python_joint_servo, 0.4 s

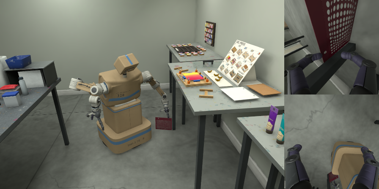R joints 170 51 -142 106 -84 33 -57, 397 -430 538, -14 0 -99, -98 -12 14, 126, tips 0 -87 138, 0 87 138. L joints -16 41 7 53 -31 44 -12, 195 507 142, 69 -31 -66, -45 53 -72, 46, tips 0 31 130, 0 -31 130. Torso joints 8. Base. Camera 1831 -901 1412, -77 50 -40, 56 83 -6
right.servo_j([2.969, 0.896, -2.484, 1.850, -1.458, 0.582, -1.001])
right.gripper.move(0.126)
right.move_thumb(0.000, -0.087, 0.138)
right.move_index(0.000, 0.087, 0.138)
left.servo_j([-0.284, 0.717, 0.116, 0.918, -0.541, 0.771, -0.211])
left.gripper.move(0.046)
left.move_thumb(0.000, 0.031, 0.130)
left.move_index(0.000, -0.031, 0.130)
torso.move(0.008)
base.move(0.000, 0.000, 0.000)

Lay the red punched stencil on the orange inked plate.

right.move_thumb(0.000, -0.088, 0.138)
left.servo_j([-0.281, 0.715, 0.113, 0.917, -0.539, 0.764, -0.214])
left.gripper.move(0.017)
left.move_thumb(0.000, 0.007, 0.135)
left.move_index(0.000, -0.027, 0.130)
